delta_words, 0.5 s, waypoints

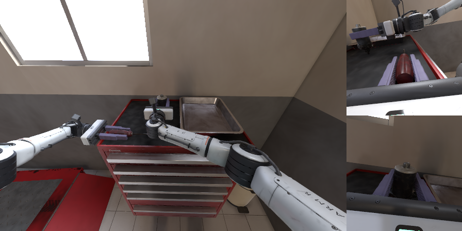R -62 297 595, 3 5 100, 100 0 -3, 54. L -222 375 406, 100 7 -2, -3 0 -100, 37. Camera 392, 0 56 83, 100 0 0

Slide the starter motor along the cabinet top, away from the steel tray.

R down 1 tipaway 0 close 10 L up 1 tipaway 0 close 10
